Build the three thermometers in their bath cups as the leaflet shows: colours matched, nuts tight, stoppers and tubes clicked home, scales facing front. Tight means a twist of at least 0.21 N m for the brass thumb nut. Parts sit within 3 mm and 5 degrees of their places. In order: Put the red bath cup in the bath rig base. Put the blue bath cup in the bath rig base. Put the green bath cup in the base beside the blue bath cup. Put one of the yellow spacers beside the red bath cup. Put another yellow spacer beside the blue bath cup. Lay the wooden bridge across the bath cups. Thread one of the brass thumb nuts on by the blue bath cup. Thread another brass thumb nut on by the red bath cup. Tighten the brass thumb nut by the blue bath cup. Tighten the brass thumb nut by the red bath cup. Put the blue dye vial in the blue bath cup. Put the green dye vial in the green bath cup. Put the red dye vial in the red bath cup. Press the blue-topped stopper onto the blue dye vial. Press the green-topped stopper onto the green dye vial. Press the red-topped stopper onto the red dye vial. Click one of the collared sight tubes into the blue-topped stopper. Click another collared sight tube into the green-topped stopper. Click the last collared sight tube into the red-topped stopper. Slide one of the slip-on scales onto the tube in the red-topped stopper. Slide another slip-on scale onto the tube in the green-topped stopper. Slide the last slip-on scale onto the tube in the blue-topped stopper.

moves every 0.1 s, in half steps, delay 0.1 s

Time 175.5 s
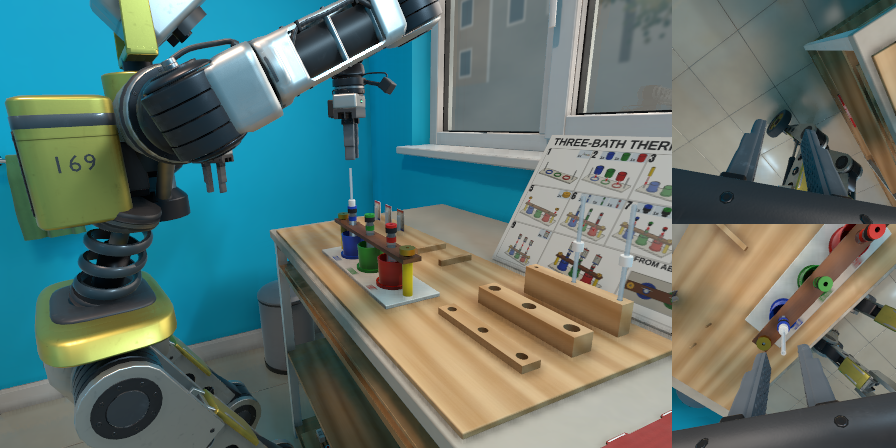C515 R509519460500600500476500403028e524467391 L413547522500600500591500459036e343500503

R565442441e513484438
R579472430e522500430
R585496427e525512427
R586514426e523520428
R586520426
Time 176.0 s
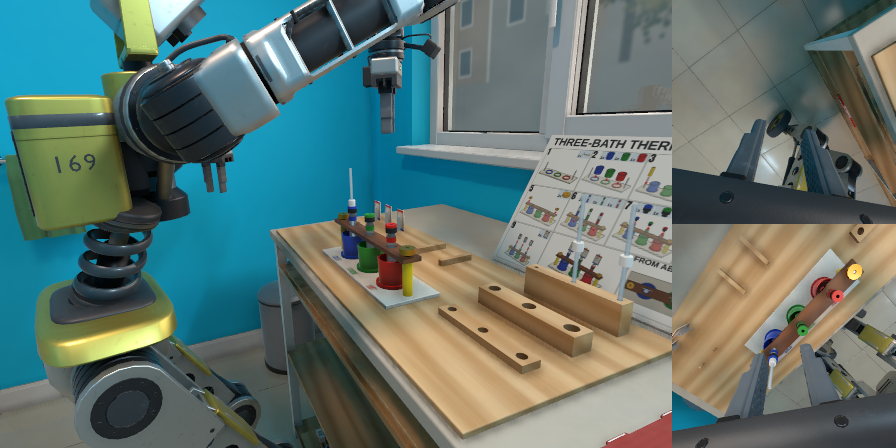C515 R528510443500600500477500403032e528463374 L413547521500600500591500459036e343500503

R586522424
R584524425
R585524427
R585522427
R585522427e501518455
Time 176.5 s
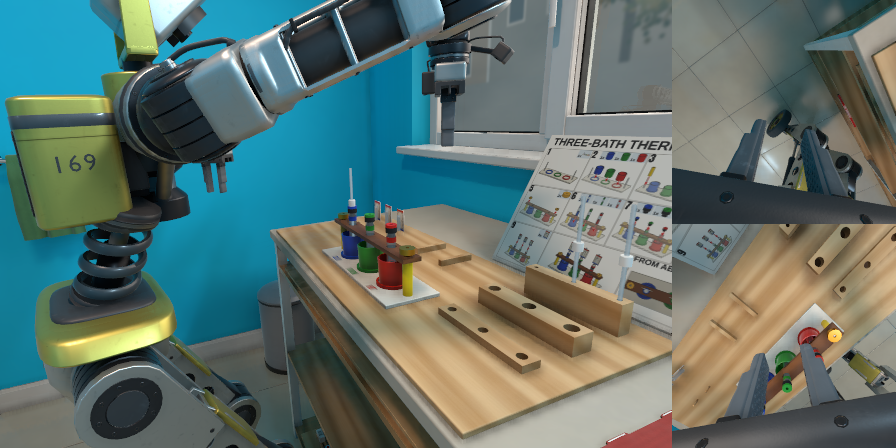C515 R552516423500600500477500403032e532471356 L413547521500600500591500459036e343500503

R585524427e498516462
R585522427e499518467
R584524425
R585526427
R581528429
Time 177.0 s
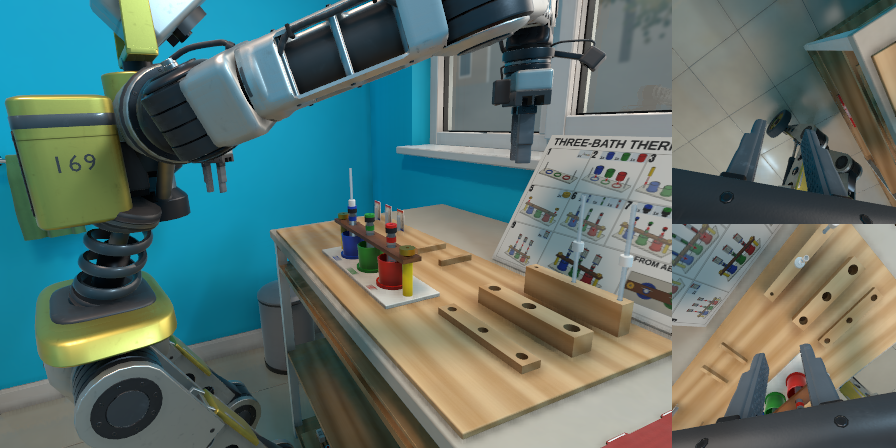C515 R575522403499600500477500403032e533476346 L413547521500600500591500459036e343500503

R569528440
R553530452
R535528470
R519522486
R507512496
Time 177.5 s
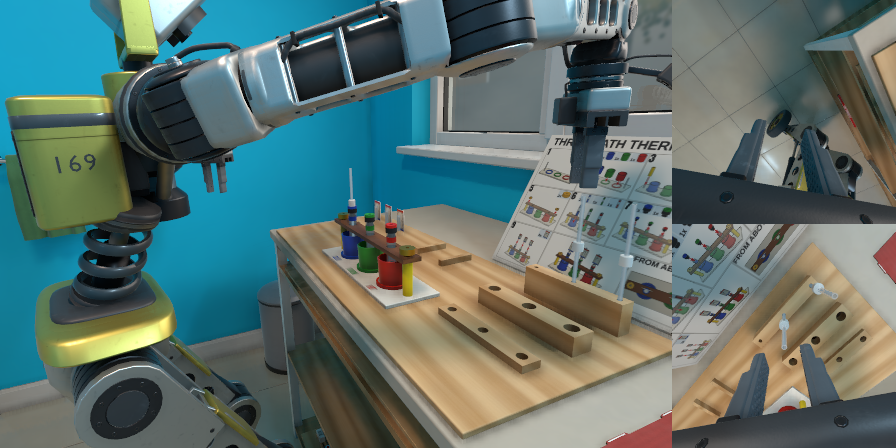C515 R590530390499600500477500403032e534481345 L413547521500600500591500459036e343500503

R502504500
hold
hold
R500516502
R500538502
R500564500
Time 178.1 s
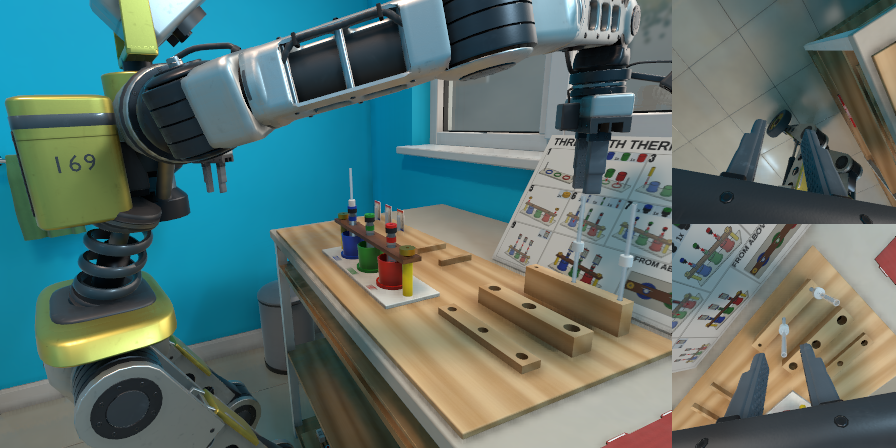C515 R591532390500600500477500403032e534483345 L413547521500600500591500459036e343500503

R500580500
R498578500
R500564500e500516498
R500540498
R500520500
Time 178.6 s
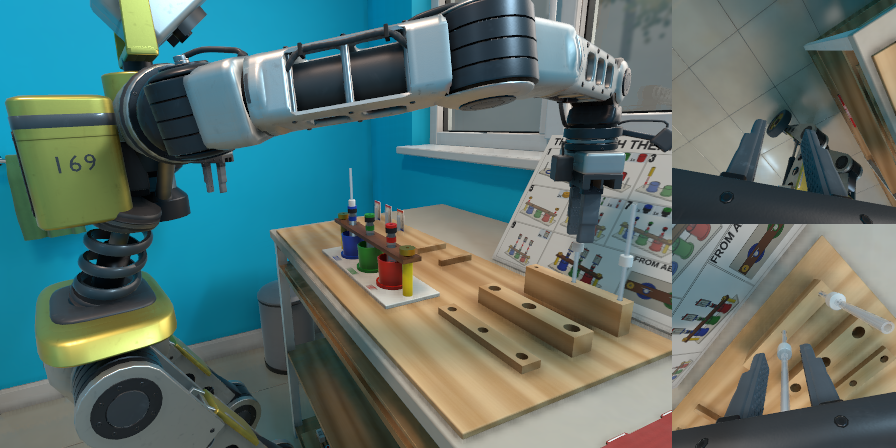C515 R591551389500600500476500403032e535489344 L413547521500600500591500459036e343500503

R500510500
hold
hold
R500498500500500500475
hold
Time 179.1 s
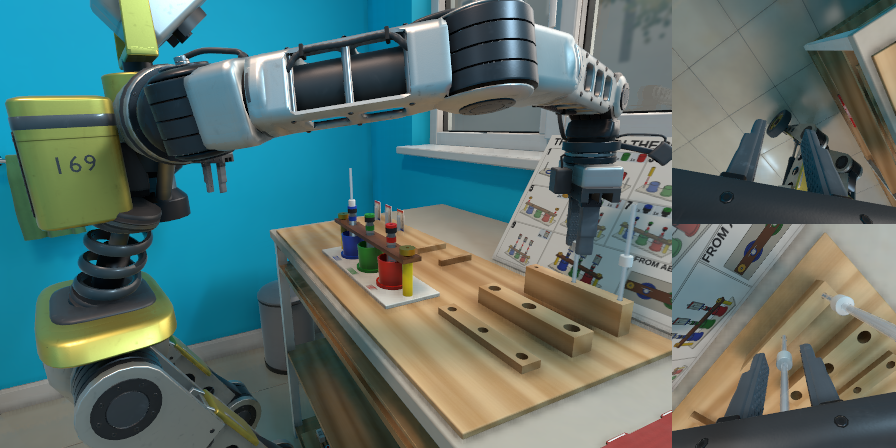C515 R591554390500600500477500403032e535490345 L413547522500600500591500459036e343500503

hold
hold
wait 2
R500490500
R500476500
R500458500
